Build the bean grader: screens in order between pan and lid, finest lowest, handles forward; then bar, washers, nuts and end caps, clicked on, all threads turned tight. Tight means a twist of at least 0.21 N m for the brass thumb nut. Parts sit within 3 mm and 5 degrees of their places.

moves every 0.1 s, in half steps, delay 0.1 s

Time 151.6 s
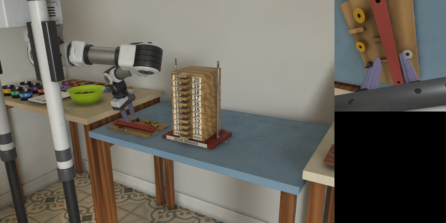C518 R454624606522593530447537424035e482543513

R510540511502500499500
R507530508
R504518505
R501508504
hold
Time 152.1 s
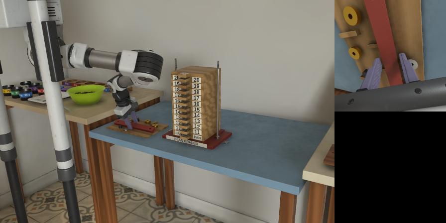C518 R455631609522593531447538424035e482547514

hold
R500502500500500500465
hold
hold
hold
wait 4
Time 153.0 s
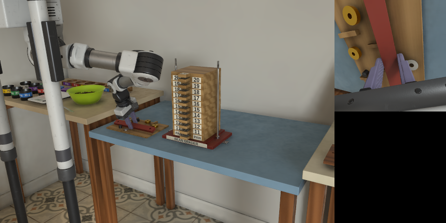C518 R455632609522593531447538424028e482548514

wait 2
R500478500
R502454499
R506430498498500501500
R509416497495500504500e504428492
R517404494493500505500
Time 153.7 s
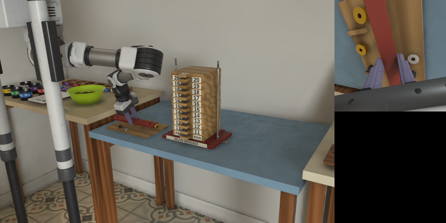C518 R456621608521593530446537424027e483538513

R524396491495500504500
R530394489495500504500
R532394489495500504500
R534396488495502504500
R536396487495502504500e477436472
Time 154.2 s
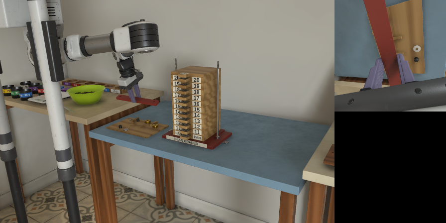C518 R463594606517595525445531422027e479518505

R538396487494500502500
R541398485494500502500
R545402484495500504500
R551404482493500505500e483468481
R558408477493502505500e483468487
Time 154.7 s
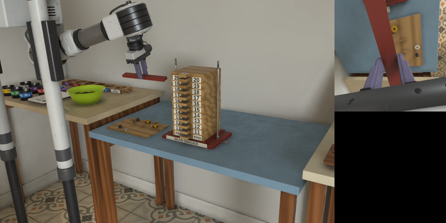C518 R472569602515597521444526421027e474509500

R563412473491502505500e485472488
R570422469492500507500
R577430466491500505500e505510502
R587440463489502506500
R590450461489502506500
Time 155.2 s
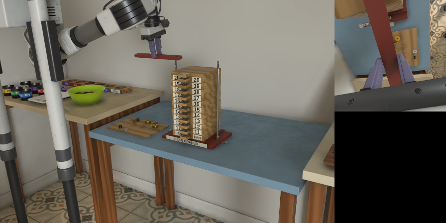C518 R491545594509599513443516420027e473505498

R591456459489500506500
R593462458489500506500e501484521
R598478459491502505500e500478523
R598496459491502505500e505488526
R583522464492500503500e512508521
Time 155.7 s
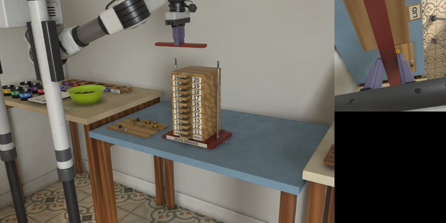C518 R516536583502600504441505419027e474502504

R561544476494500502500e514522514
R535552485496500501500e510524505
R513542495
R500524500497500499500
hold
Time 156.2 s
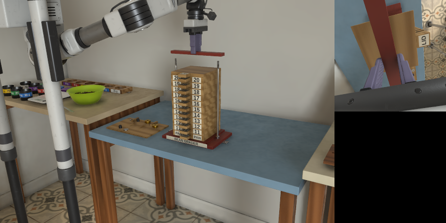C518 R527546578500600500441500419027e476507505

hold
R500498500
hold
R499502503
R499506504
R498510507
R498510505500498500500
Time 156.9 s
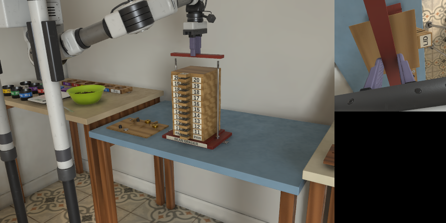C518 R527548579500600500441500419027e476508505

R498510501
R499510498
R500512500
R500512500
R500510500
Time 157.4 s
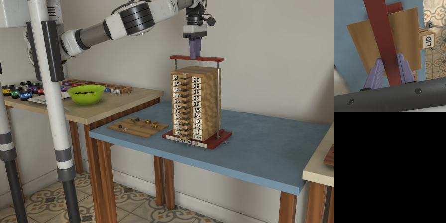C518 R527551579500600500442500419027e477510505

R500510500
R500510500
R500510500
R500510500
R500510500e499500496
